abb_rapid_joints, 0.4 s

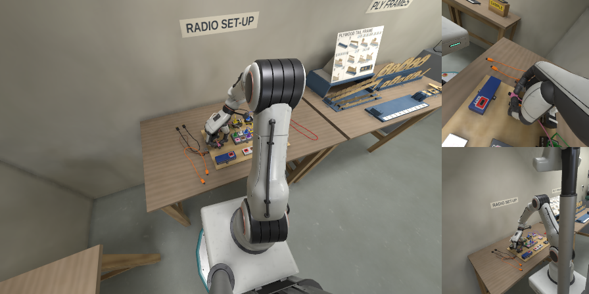R joints 10 28 104 -121 -88 87, 494 30 48, -22 -3 -98, -11 99 -1, 0, tips 25 51 155, 26 81 156, 9 64 89, -15 61 80, -31 60 72. Torso joints 508. Base. Camera 13 138 715, 57 -14 -81, -25 -97 0
MoveAbsJ [10.1,27.6,104.0,-121.1,-88.3,87.4], vmax, fine, tool0;
g_MoveTo 0.0;
Set_thumb [24.6,51.2,154.8];
Set_index [26.3,80.7,156.4];
Set_middle [9.2,63.8,89.3];
Set_ring [-14.6,60.8,79.5];
Set_little [-31.4,59.8,72.3];
Set_torso [507.8];
Set_base [0.0,0.0,0.0];

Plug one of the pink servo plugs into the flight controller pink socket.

MoveAbsJ [10.1,28.2,104.2,-121.2,-87.6,86.8], vmax, fine, tool0;
Set_thumb [25.6,58.9,151.4];
Set_index [27.7,72.8,151.8];
Set_middle [9.2,63.3,89.7];
Set_ring [-14.5,60.5,79.5];
Set_little [-30.8,59.7,72.4];
